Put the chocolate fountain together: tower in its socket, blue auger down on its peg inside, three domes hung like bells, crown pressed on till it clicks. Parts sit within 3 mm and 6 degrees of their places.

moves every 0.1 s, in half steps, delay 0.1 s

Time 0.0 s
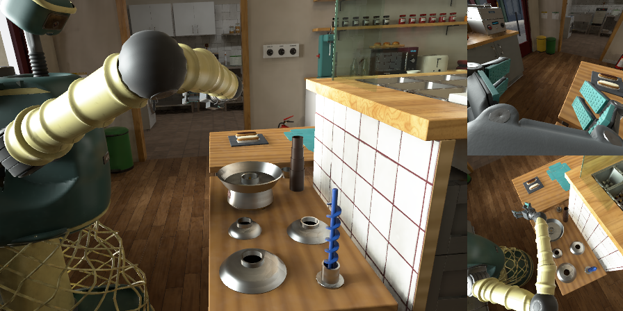C518 R464544558448530580585527545112e465502398

hold
R502500502
R508498503502506502500e498500496
R519496506506514501500e493496489
R533494508510524503500e490496485
R549498508510534503500e488496481
R565506502508540503500e485496478
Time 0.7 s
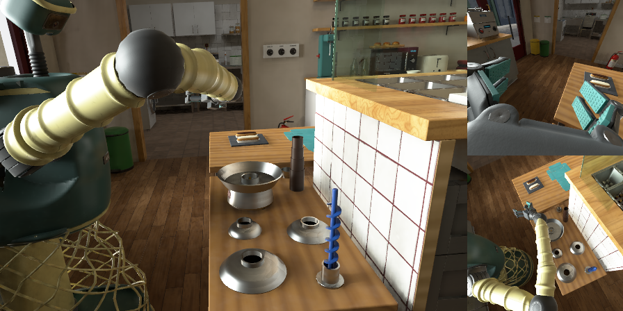C518 R470543560458524588590527535112e464501396

R576516493506546501500e483496474
R583526484500550500500e481496472
R581536474494548501500e481496474
R573544467490544501500e481494474
R560546463486538502500e483496478
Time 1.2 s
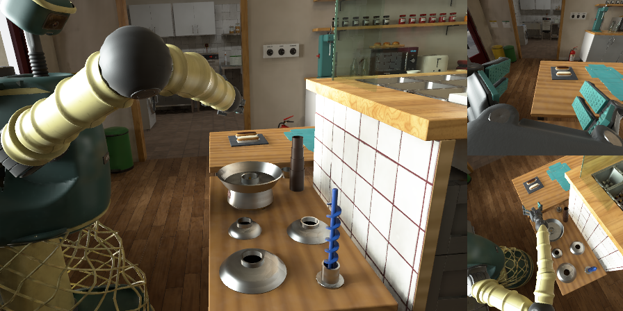C518 R490549556497523597596527497112e459500389

R544542465486530502500e488500483
R529532474490520501500e491498489
R516518486494512501500e493494495
Re498496498
Re500498500
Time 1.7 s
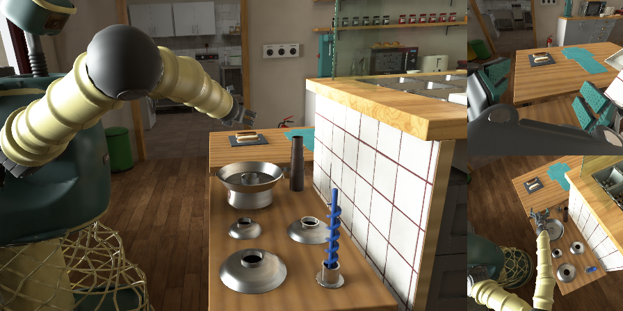C518 R499557549515531594593527476112e457500387

Re500500500
Re500500500
Re500500500
Re500500500
hold
R510500501498502500500
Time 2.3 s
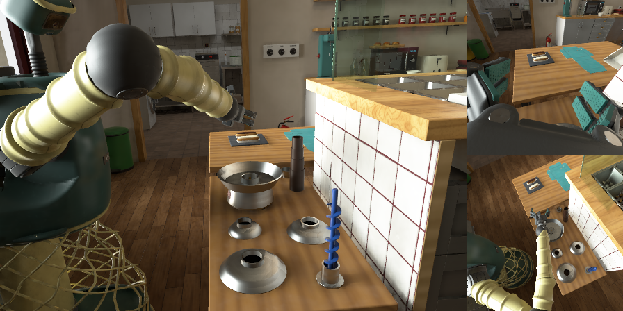C518 R499557549516531594593527475112e457500387

R527502505496508500500
R547504506492514499500
R567508506488520499500
R583508506486526500500e519504528
R595508505482532500500e526512531
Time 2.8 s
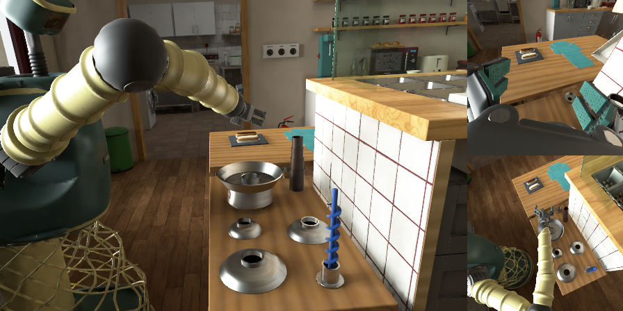C518 R511558550527537589589525463112e459498391

R605512500478534503500e527506539
R606512495476536505500e528504545
R600512492474538505500e530508547
R593512487473538507500e528506551
R581514484471534512500e529506553
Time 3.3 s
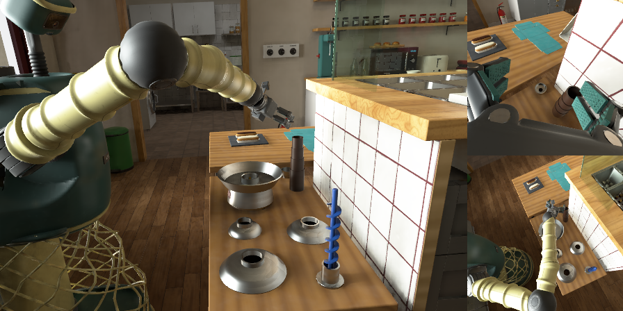C518 R541562549551557564570516430112e467499404

R569516486471532514500e527504555
R555512485472530515500e523502556
R539512485474526515500e520502552
R527508487478522515500e518502548
R517506490480518515500e515500542
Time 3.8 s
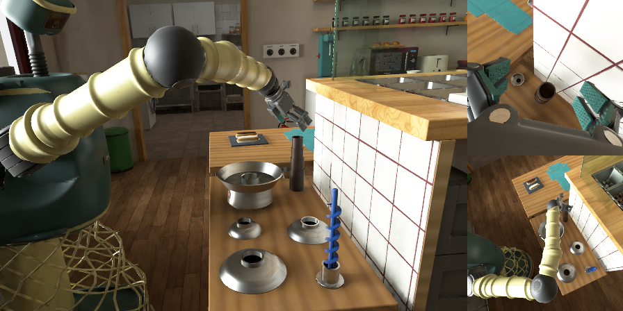C518 R554565545555575537550506414112e472500415

R509506493484514514500e512502535
R503504496487510512500e507500527
R502504496491506507500
hold
hold
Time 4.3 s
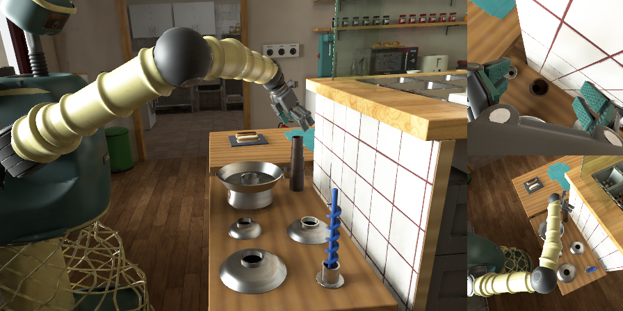C518 R556566543550584522541500409112e474500424

hold
R498512500500502500491
R498526502500502500476
R498538502
R498546500500500500474
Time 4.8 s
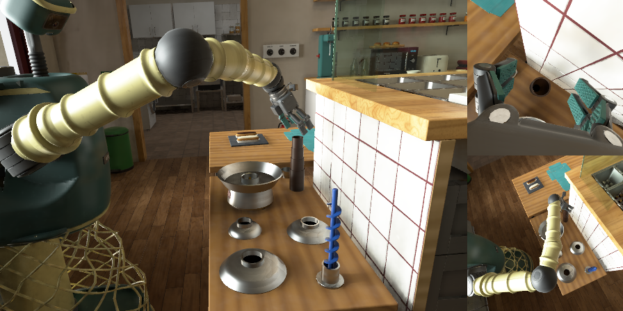C518 R556571543550584522540500409088e475502424

R496548500
R496546500500500500488
R496538500
R498526500
R498512500
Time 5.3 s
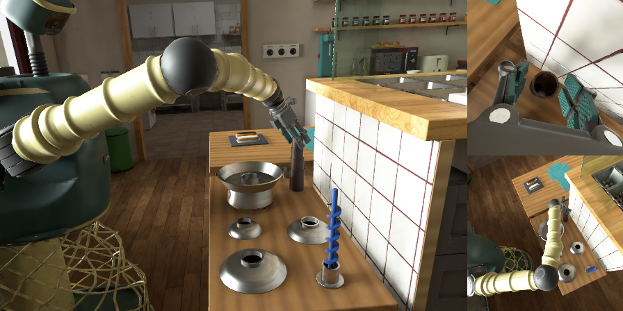C518 R555582543550584522540500409065e477506425

hold
hold
R500498500500500500464
hold
hold
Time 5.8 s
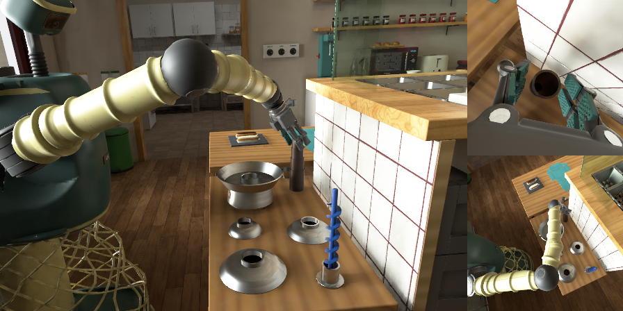C518 R555583543550584522541500409049e477506425

hold
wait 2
R500500502
R500486502
R498468500
R494440497
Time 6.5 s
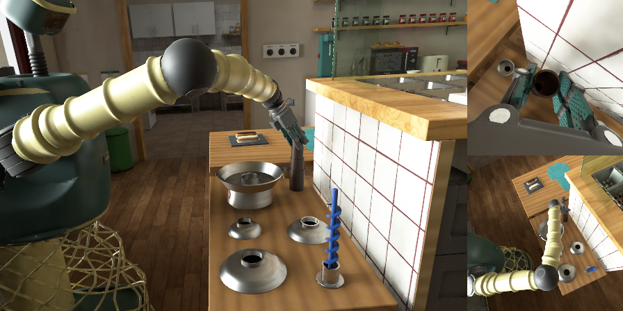C518 R555581543550584522540500409040e477504425

R485418496e484472486
R477406493
R471404489500502500500
R462406482
R453414477
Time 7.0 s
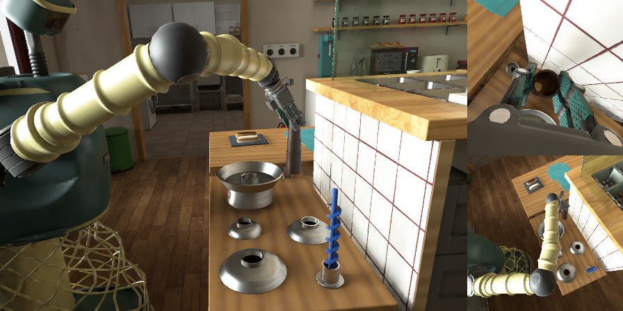C518 R550559541550584521540500408040e470494419

R438434471500502500500
R425456467
R413472462
R408482459
R408490457
